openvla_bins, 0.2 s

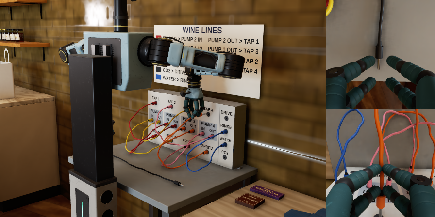R 148 29 1794, 2 97 23, -70 -15 69, 0, tips 19 -6 132, 19 10 132, -19 10 131, -19 -8 131. L -317 170 2023, 0 98 21, -73 14 -67, 15, tips 19 16 131, 19 -16 131, -19 -15 131, -19 16 131. Base. Camera 663, 1 -98 -21

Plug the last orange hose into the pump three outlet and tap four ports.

129 129 129 128 128 128 0 128 129 127 128 127 127 128 127 128 128 129 128 128 128 128 128 128 128 35 128 128 128 128 128 128 128 128 128 128 128 128 128 128 128
